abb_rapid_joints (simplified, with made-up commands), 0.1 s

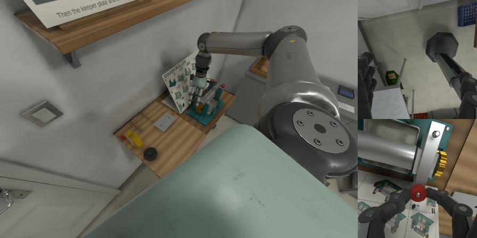R joints 92 64 -109 84 -74 3 -14, 516 -481 173, 0 0 -100, -56 83 0, 18, tips 0 -17 144, 23 103 128, 0 18 146, -23 103 128. L joints 21 147 -8 115 -83 57 -166, 295 468 577, 0 -2 -100, 0 -100 2, 126, tips 0 76 145, 23 -74 147, 0 -74 147, -23 -74 147. Torso joints 932. Base. Head -36 56. Camera 113 -42 766, 45 -32 -83, -59 -81 0
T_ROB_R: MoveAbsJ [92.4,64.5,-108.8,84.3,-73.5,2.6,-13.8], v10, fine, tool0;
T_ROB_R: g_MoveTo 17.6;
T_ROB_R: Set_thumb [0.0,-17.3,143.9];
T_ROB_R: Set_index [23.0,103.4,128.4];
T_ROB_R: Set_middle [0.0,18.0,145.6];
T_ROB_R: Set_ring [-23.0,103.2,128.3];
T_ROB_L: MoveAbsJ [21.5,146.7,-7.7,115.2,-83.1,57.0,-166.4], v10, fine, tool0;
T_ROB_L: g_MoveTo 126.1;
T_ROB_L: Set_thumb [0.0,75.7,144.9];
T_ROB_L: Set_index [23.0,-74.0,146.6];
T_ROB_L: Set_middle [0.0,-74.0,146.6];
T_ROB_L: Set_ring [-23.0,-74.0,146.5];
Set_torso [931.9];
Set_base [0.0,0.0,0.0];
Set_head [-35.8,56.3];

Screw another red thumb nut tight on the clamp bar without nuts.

T_ROB_R: MoveAbsJ [91.2,65.0,-106.7,84.6,-74.5,1.7,-0.3], v100, fine, tool0;
T_ROB_R: g_MoveTo 3.1;
T_ROB_R: Set_thumb [0.0,15.0,124.5];
T_ROB_R: Set_index [23.0,103.9,128.4];
T_ROB_R: Set_middle [0.0,-29.8,111.3];
T_ROB_R: Set_ring [-23.0,103.3,128.2];
T_ROB_L: MoveAbsJ [21.6,146.7,-7.7,115.2,-83.1,56.9,-166.5], v10, fine, tool0;
Set_base [-0.1,0.0,0.0];
Set_head [-35.7,56.2];
